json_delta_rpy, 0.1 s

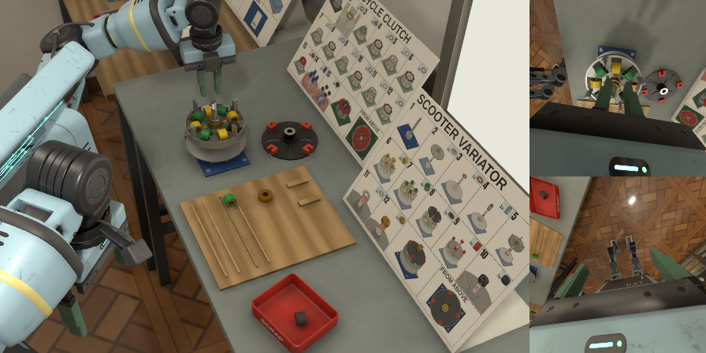R 365 -20 1203, 0 0 -100, 0 -100 0, 110. L 213 668 998, 0 0 -100, 79 61 0, 22. Base. Camera 750 -457 1946, -24 67 -70, 94 34 0

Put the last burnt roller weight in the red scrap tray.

{"left": {"position": {"x": 9.0, "y": -4.3, "z": 3.4}, "rotation": {"roll": -0.1, "pitch": 0.0, "yaw": -3.7}}}
